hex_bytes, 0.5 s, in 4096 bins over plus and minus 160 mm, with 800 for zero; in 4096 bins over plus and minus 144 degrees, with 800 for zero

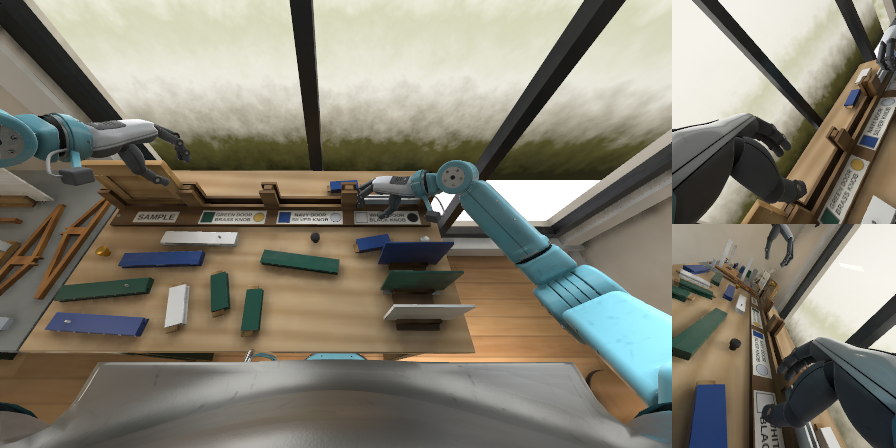R 99 485 376, -29 96 1, -83 -26 49, 48, tips 15 15 124, 24 79 125, 7 78 125. L -338 319 356, 8 98 19, -37 21 -91, 48, tips 15 -15 124, 24 -78 126, 6 -78 125. Base. Head 0 56. Camera 571, 0 83 56, 100 0 0

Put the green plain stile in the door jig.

B2D90C9138087F95CB7F080080080080080080080080080080080080080080080080C800800800800800800800800800800800800800800
